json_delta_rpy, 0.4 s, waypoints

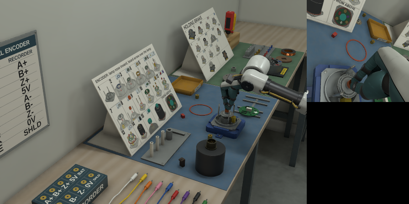R 494 -453 98, 2 -1 -100, 85 -52 2, 0, tips 14 39 125, 17 49 125, 7 44 64, -10 41 58, -21 41 52. Base. Camera 150 844 797, 40 -79 -46, -89 -46 0

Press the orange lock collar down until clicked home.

{"arm": {"position": {"x": -2.3, "y": -0.2, "z": 1.0}, "rotation": {"roll": 0.5, "pitch": 1.2, "yaw": -0.1}, "thumb": {"thumb_x": 2.4, "thumb_y": 16.3, "thumb_z": -5.5}, "index": {"index_x": 1.8, "index_y": -12.1, "index_z": -4.5}, "middle": {"middle_x": 0.0, "middle_y": 1.0, "middle_z": -1.3}, "ring": {"ring_x": -1.0, "ring_y": 1.2, "ring_z": -1.3}, "little": {"little_x": 0.3, "little_y": 0.9, "little_z": -0.9}}, "base": {"forward": 0.0, "left": -0.1, "turn_left": 0.0}}
